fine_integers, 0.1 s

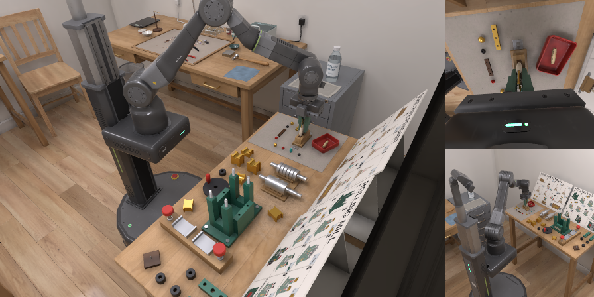R 666 178 61, 0 0 -100, 99 -16 0, 9. Base. Camera 900 -751 753, -42 64 -64, 87 49 -7
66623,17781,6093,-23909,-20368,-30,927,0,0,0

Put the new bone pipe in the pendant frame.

66677,17754,6094,-23898,-20357,-43,2227,12,6,0
